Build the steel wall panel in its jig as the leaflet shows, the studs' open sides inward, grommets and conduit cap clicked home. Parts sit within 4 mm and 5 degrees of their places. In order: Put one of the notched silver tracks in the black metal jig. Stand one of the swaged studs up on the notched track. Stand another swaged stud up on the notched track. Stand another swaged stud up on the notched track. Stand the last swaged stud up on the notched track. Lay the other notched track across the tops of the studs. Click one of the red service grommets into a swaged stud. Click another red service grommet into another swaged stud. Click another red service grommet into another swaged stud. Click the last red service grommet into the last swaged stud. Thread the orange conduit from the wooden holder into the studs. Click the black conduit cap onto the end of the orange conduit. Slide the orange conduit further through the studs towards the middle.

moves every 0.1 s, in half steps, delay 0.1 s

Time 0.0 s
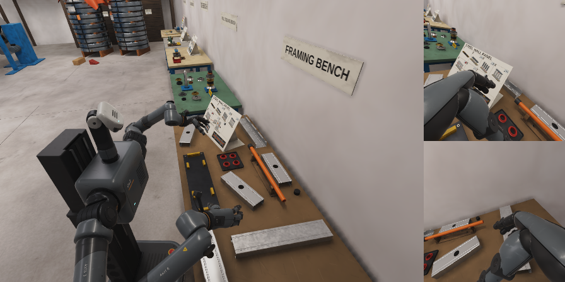C535 R506676389503560580598513486096t517487622i529606624m506607625r482607621e416667296 L484666526576564488484499401096t517513622i529394624m506393625r482393621e372677540

hold
R500498500 L500498500
R500492500e500492500 L500492500e500492500
R500484500e500484500 L500484500e500484500
R500478500e500476500 L500476500e498476499
R500470500e500470500 L500470500e498470499
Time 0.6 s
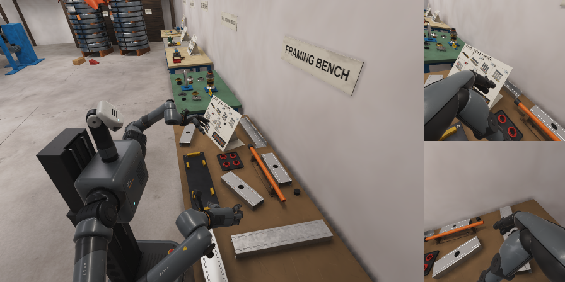C535 R506674389503560580598513486096t517487622i529606624m506607625r482607621e416666296 L484665526576564488484499401096t517513622i529394624m506393625r482393621e372675540

R500464500e500462500 L500464500e498464499
R500458500e500458500 L500458500e500458500
R500450500e500454500 L500450500e502454501
R498444499e503450499 L498444499e505450503
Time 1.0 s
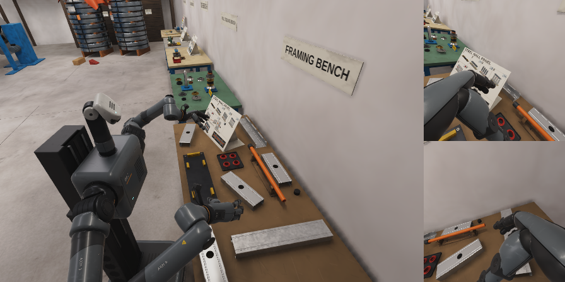C535 R506666389503560580598513486096t517487622i529606624m506607625r482607621e417658296 L484657526576564488484499401096t517513622i529394624m506393625r482393621e372667540

R498448499e501452498 L498448499e503452504
R500456500e500458500 L500456500e502458501
R500456500e502458501 L500456500e502458501
R500460500e500460500 L500460500e500460500
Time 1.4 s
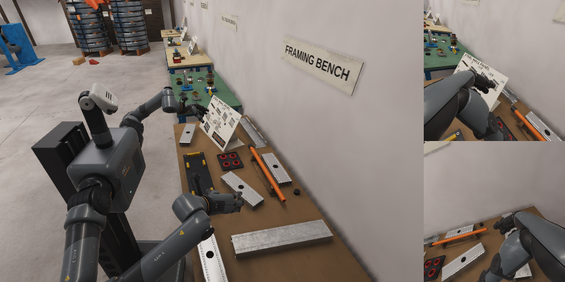C535 R506655389503560580598513486096t517487622i529606624m506607625r482607621e417648296 L484646526576564488485499401096t517513622i529394624m506393625r482393621e373657541

R500464500e500462500 L500464500e498462499
R499460502e500462500 L500460500e500460500
R500460500e500460500 L500460500e500460500
R500462500e500462500 L500462500e500462500
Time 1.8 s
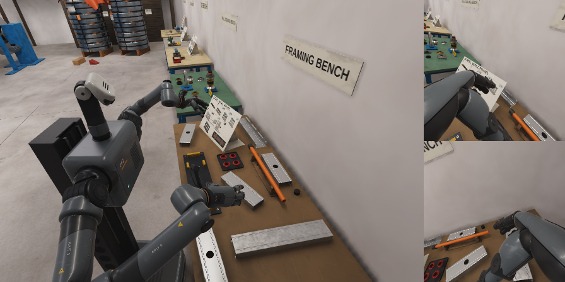C535 R506646389503560580598513486096t517487622i529606624m506607625r482607621e417639296 L484637526576564488485499401096t517513622i529394624m506393625r482393621e373648541

R500462500e500462500 L500462500e500462500
R500460500e500462500 L500462500e500462500
R500462500e500462500 L500462500e500462500
R500462500e500462500 L500462500e500462500
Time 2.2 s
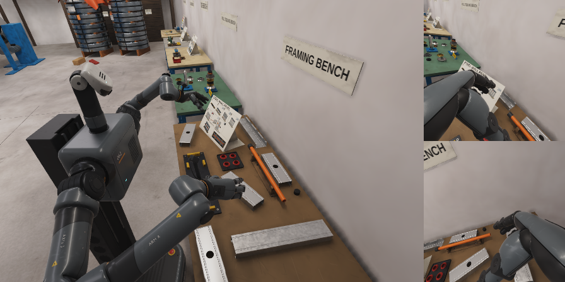C535 R506638389503560580598513486096t517487622i529606624m506607625r482607621e417630296 L484628526576564488485499401096t517513622i529394624m506393625r482393621e373640541

R500464500e498462499 L500464500e498462499
R500462500e500462500 L500460500e500462500
R500460500e500460500 L500460500e500462500
R500460500e500460500 L500460500e500460500
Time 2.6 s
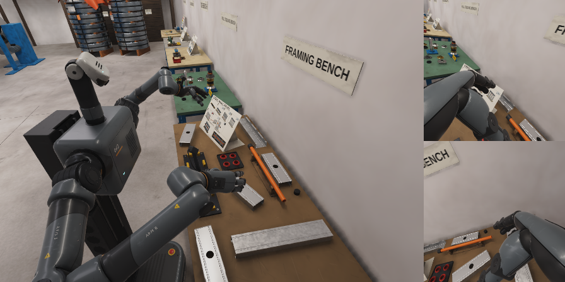C535 R506630389503560580598513486096t517487622i529606624m506607625r482607621e417622296 L484620526576564488485499401096t517513622i529394624m506393625r482393621e373632541

R500462500e498462499 L500462500e498460499
R500460500e500460500 L498460499e500460500
R498460499e500462500 L498460499e500462500
R498462499e500462500 L500462500e500462500
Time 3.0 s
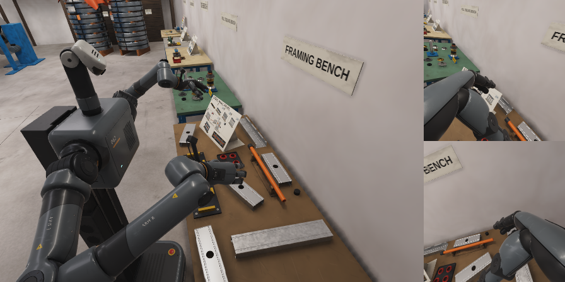C535 R506621389503560580598513486096t517487622i529606624m506607625r482607621e417613296 L484611526576564488485499401096t517513622i529394624m506393625r482393621e372623541

R500462500e500462500 L500462500e500462500
R500464500e500462500 L500464500e500464500
R500464500e500464500 L500464500e500464500
R500466500e500466500 L500466500e498464499
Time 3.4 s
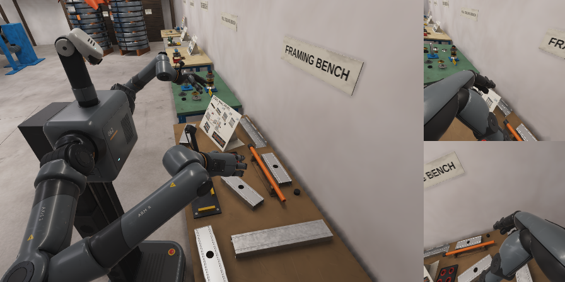C535 R506612389503560580598513486096t517487622i529606624m506607625r482607621e417605296 L484603526576564488485499401096t517513622i529394624m506393625r482393621e372615541

R500462500e500464500 L500462500e500464500
R500462500e500462500 L500460500e500462500
R500460500e500460500 L500460500e500460500
R500462500e500460500 L500462500e498460499
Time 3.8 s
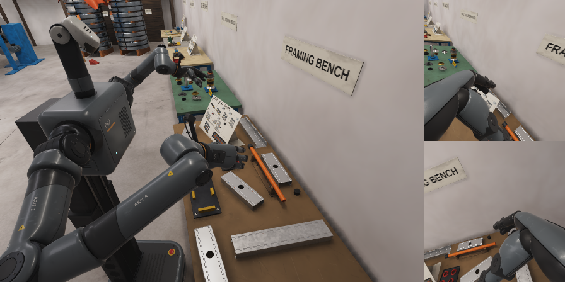C535 R506604389503560580598513486096t517487622i529606624m506607625r482607621e417597296 L484595526576564488484499401096t517513622i529394624m506393625r482393621e373607541

R500462500e500460500 L500462500e498460499
R500464500e500462500 L500464500e498462499
R500470500e497464501 L500470500e497466498
R500476500e497470501 L500476500e495470497
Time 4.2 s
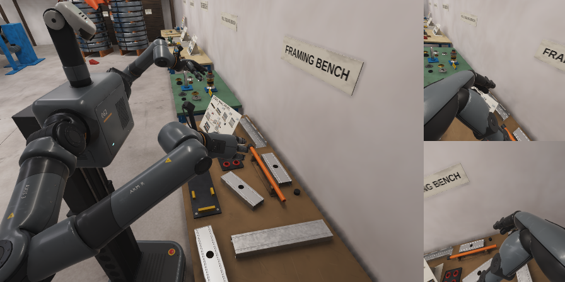C535 R506596389503560580598513486096t517487622i529606624m506607625r482607621e417589296 L484587526576564488484499401096t517513622i529394624m506393625r482393621e372598541

R500484500e497482501 L500484500e497480498
R500492500
hold
L500498500
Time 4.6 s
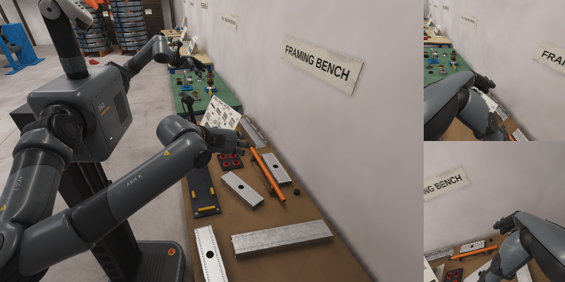C535 R506593389503560580598513486096t517487622i529606624m506607625r482607621e416584296 L484583526576564488485499401096t517513622i529394624m506393625r482393621e371594540

R500498500
hold
hold
R497498501502500501500
R496494507507500504500
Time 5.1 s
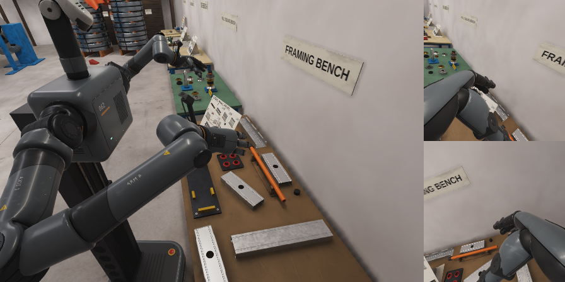C535 R506593389503560580598513486096t517487622i529606624m506607625r482607621e416584296 L484583526576564488484499401096t517513622i529394624m506393625r482393621e372594540

R491488516515502506500
R486482524525504512500e497508501
R483474531536506518500e494512499
R479464534546506523500e495522504
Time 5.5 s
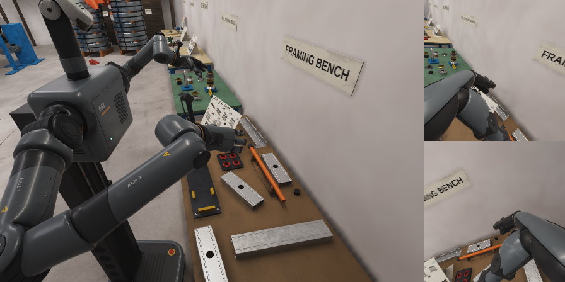C535 R504590392502550586597520487096t517487622i529606624m506607625r482607621e416586296 L484583526576564488484499401096t517513622i529394624m506393625r482393621e372594540

R475454537557508529500e491526504
R474446534565510536500e490530506
R473438528573508542500e487534507
R476430519581508552500e484536507
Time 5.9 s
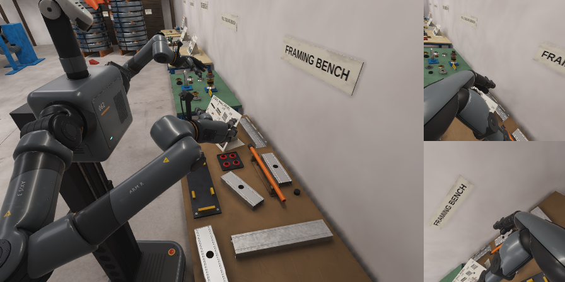C535 R499579400501512599589544494096t517487622i529606623m506607625r482607621e415591297 L484583526576564488484499401096t517513622i529394624m506393625r482393621e371594540

R481426505588508560500e483540511
R489426491593508567500
R496430475600506576500
R505436457605502583500
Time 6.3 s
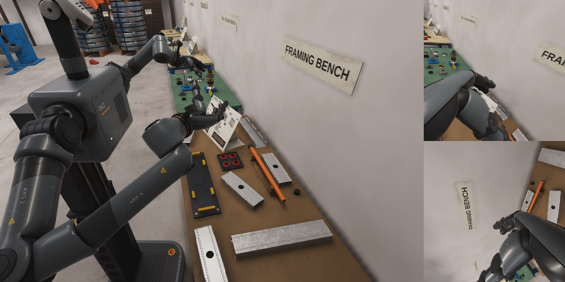C535 R496561402516452586563572528096t517487622i529606623m506607625r482607621e411598299 L484583526576564488484499401096t517513622i529394624m506393625r482393621e372594540

R520448440611498589500
R536466422617498594500
R555486405622498597500
R570506395620500594500
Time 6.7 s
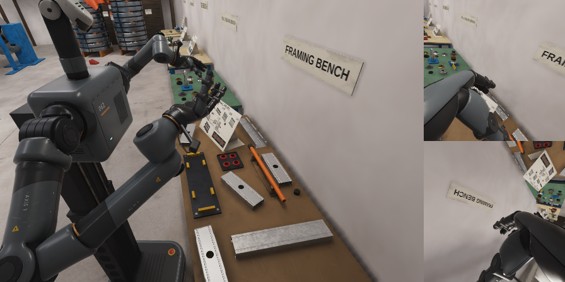C535 R501549387561427531518551584096t517487622i529606623m506607625r482607621e405608302 L484583526576564488484499401096t517513622i529394624m506393625r482393621e372594540

R581528394614502588500
R587552397607506584500e508524518
R585578401602510584500
R577608406597514586500
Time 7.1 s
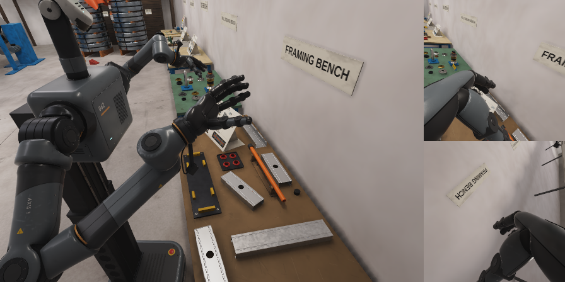C535 R519556363596478485510474596096t517487622i529606623m506607625r482607621e405613306 L484583526576564488484499401096t517513622i529394624m506393625r482393621e372594540

R564632405591520587500e507510508
R545654406586526589500e501510507
R520666415580530590500e496504503
R494664428576530590500e496502500
